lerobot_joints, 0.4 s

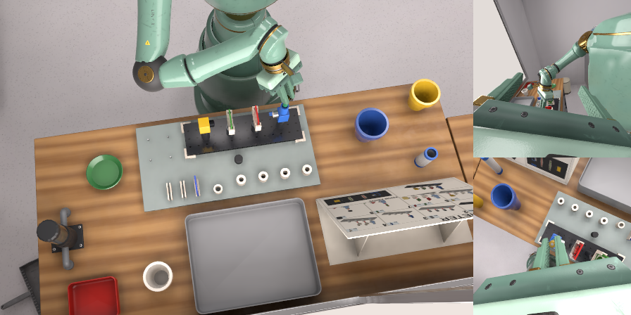R joints 49 38 -56 125 82 -119 -88, 434 -139 236, 39 10 -91, 25 -97 0, 12. L joints 51 41 -25 109 -69 86 -97, 381 103 523, -26 -96 -7, -87 26 -42, 110. Torso joints 414. Base. Camera 794 -536 1367, -25 17 -96, 54 84 1
{"right_j1.pos": 48.7, "right_j2.pos": 37.5, "right_j3.pos": -56.2, "right_j4.pos": 124.9, "right_j5.pos": 81.9, "right_j6.pos": -118.8, "right_j7.pos": -87.5, "right_grip.pos": 11, "left_j1.pos": 51.2, "left_j2.pos": 41.3, "left_j3.pos": -25.2, "left_j4.pos": 109.3, "left_j5.pos": -69.1, "left_j6.pos": 85.6, "left_j7.pos": -97.5, "left_grip.pos": 100, "t1.pos": 413.7, "forward.pos": 0.0, "left.pos": 0.0, "turn_left.pos": 0.0}

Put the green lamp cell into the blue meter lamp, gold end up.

{"right_j1.pos": 45.8, "right_j2.pos": 37.6, "right_j3.pos": -56.6, "right_j4.pos": 123.9, "right_j5.pos": 76.7, "right_j6.pos": -115.2, "right_j7.pos": -90.6, "right_grip.pos": 0, "left_j1.pos": 51.2, "left_j2.pos": 41.3, "left_j3.pos": -25.2, "left_j4.pos": 109.3, "left_j5.pos": -69.2, "left_j6.pos": 85.6, "left_j7.pos": -97.4, "left_grip.pos": 100, "t1.pos": 413.6, "forward.pos": 0.2, "left.pos": 0.0, "turn_left.pos": 0.0}
